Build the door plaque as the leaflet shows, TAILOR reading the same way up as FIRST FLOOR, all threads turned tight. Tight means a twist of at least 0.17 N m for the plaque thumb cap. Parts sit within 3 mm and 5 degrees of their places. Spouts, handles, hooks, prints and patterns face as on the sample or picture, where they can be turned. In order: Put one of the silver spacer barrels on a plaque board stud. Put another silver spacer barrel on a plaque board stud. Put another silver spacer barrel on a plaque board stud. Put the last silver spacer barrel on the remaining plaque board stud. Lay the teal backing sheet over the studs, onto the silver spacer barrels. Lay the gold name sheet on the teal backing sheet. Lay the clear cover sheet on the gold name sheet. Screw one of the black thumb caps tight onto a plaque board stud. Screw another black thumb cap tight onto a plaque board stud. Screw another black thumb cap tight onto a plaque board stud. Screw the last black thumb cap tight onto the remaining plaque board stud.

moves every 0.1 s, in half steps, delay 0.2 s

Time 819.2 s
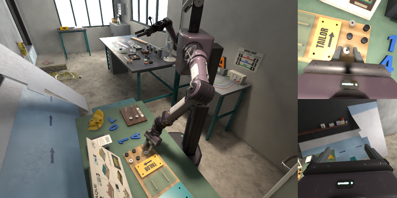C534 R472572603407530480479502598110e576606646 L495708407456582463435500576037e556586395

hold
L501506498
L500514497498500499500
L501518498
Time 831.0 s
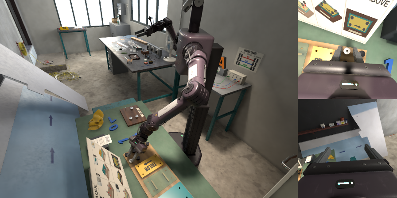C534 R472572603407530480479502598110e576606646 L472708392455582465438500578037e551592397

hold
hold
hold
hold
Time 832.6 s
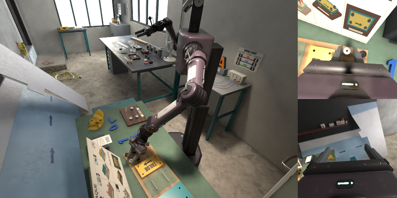C534 R472572603407530480479502598110e576606646 L472710392455582464437500578037e550594398

L503516503
hold
L502502501
L500498500500500500477
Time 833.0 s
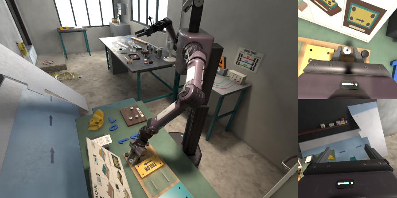C534 R472572603407530480479502598110e576606646 L472714391455582464437500578037e549596399

hold
hold
hold
hold
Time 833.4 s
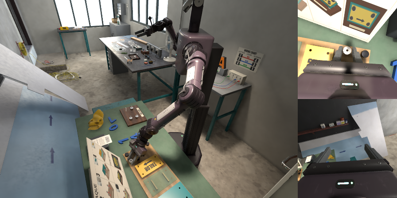C534 R472572603407530480479502598110e576606646 L472714391455582464437500578024e549596399

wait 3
L502480501
L502456501500502500500
L502426504500508500500
L499410514500516500500
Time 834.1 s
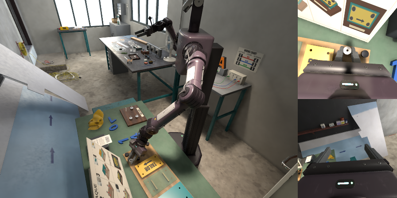C534 R472572603407530480479502598110e576606646 L472711392455582464438500578024e550593398

L492424548500522500500
L486452584500526500500
L481476606500528500500
L480492613500528500500
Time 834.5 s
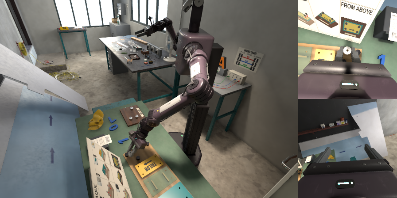C534 R473572603407530480479502598110e576606646 L471695399451582470448500586024e555584394

L480498613500528500500
L480498613502528501500
L483498613502528501500
L484498614500528500500e466530516
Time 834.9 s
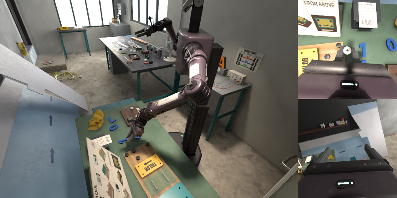C534 R472572603407530480479502598110e576606646 L466693423446582481468500595024e551589396

L483498615500528500500e459532521
L482500614500528500500e458534525
L483500613500528500500
L481498611502528501500
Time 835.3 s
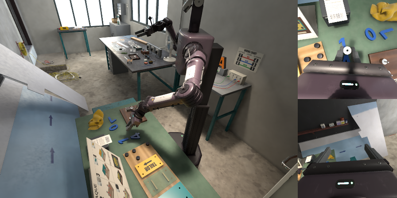C534 R472572603407530480479502598110e576606646 L461693448443582493489500599024e543596401

L484498611502528501500
L486498612500530500500
L483498613500530500500
L483498613500528500500
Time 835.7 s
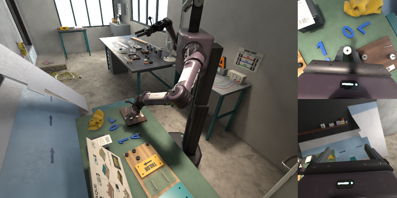C534 R472572603407530480479502598110e576606646 L457693473443582506510500599024e534604409

L486498612500526500500
L485498609502524501500
L486506602502518501500
L488512591500510500500
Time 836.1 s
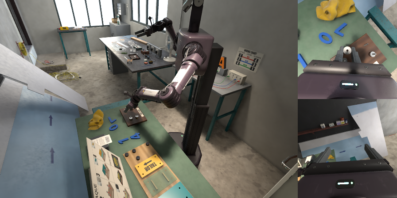C534 R472572604407530480479502598110e576606646 L453693498446582518531500595024e523610421

L492522561500504500500
L497530529
L502522507
hold
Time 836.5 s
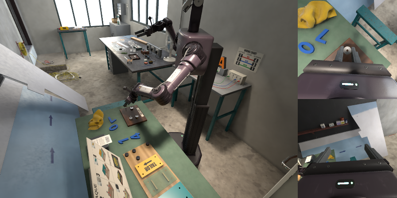C534 R472572604407530480479502598110e576606646 L450697515447582521537500593024e518615432

hold
hold
hold
hold
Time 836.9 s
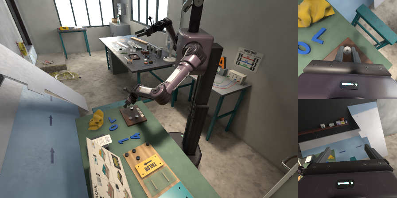C534 R472572603407530480479502598110e576606646 L450699515447582522537500593024e518616432

hold
hold
hold
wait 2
L503500497
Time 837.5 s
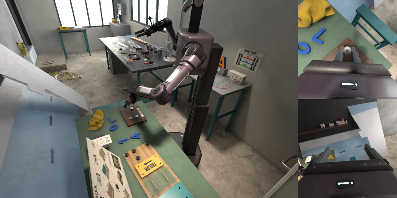C534 R472572604407530480479502598110e576606646 L450699516447582522537500593024e518616432

hold
L501498496
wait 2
L503502500
L503504500
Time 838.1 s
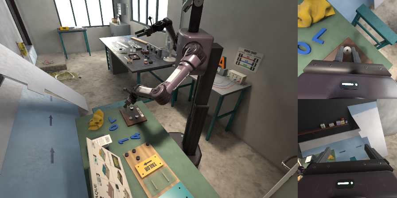C534 R472572604407530480479502598110e576606646 L450699515447582521537500593024e518616432

L503504500
L503504500
L504504498
L503504497
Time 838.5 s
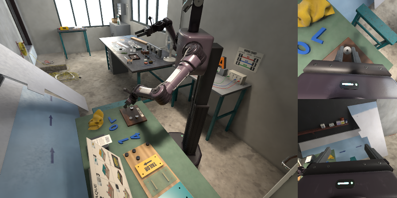C534 R472572604407530480479502598110e576606646 L450700516447582521537500593024e518616433

L503504497
L501504498
L501504498
L501504498
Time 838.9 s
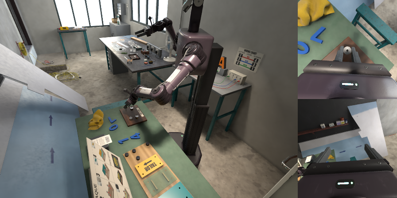C534 R472572604407530480479502598110e576606646 L450701515447582522537500593024e518616433

hold
hold
hold
L503508497
L503518497
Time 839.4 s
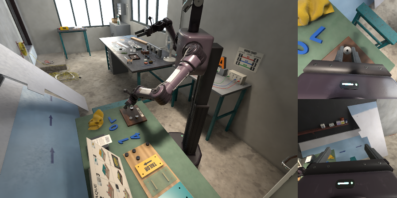C534 R472572604407530480479502598110e576606646 L450702516447582522537500593024e518617433

L503526497
L501530498
L503530497
L503522497500500500513
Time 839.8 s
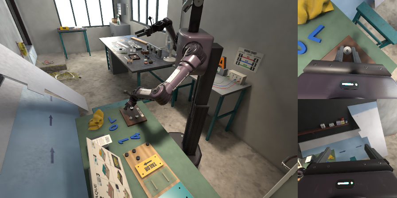C534 R472572604407530480479502598110e576606646 L450707515447582522537500593024e518618435

L501510498
hold
hold
hold
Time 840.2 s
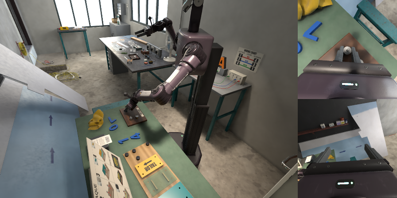C534 R472572604407530480479502598110e576606646 L450711515447582522537500593024e518619437

hold
hold
hold
L504480498
L503458497500500500540
